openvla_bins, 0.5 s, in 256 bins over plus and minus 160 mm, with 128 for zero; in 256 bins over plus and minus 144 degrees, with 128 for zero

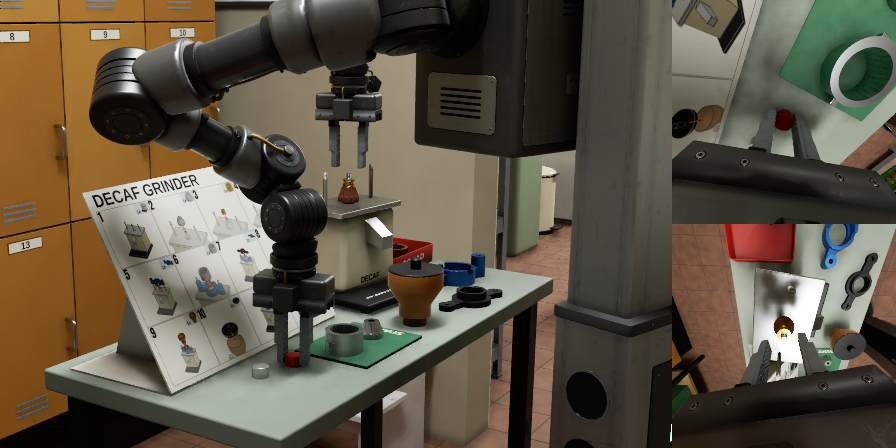R 23 -114 1771, 0 98 21, 95 7 -31, 38. L -62 191 1445, -1 98 20, 95 7 -31, 24. Base. Camera 510, 0 -98 -21

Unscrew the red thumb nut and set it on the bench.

128 128 128 128 128 128 88 128 128 128 128 128 128 32 128 128 128
